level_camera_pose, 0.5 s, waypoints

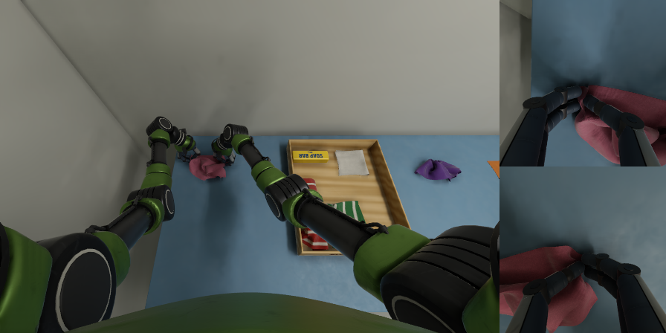R -114 852 511, 3 100 0, 98 -3 -21, 0, tips 0 -6 141, 12 7 144, -12 9 144. L -283 851 530, -3 100 0, 99 3 13, 2, tips 0 9 143, 12 -10 145, -12 -10 145. Base. Head 0 60. Camera 866, 0 87 49, 100 0 0
R471713378503600500598497479000t500500500i500500500m500500500 L429713382497600500599503513002t500500500i500500500m500500500 B500500500 E500500

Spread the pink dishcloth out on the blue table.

R471712378503600500598497479009t500492504i500505502m500504502 L430713382496600499599504513009t500505502i500497502m500498501
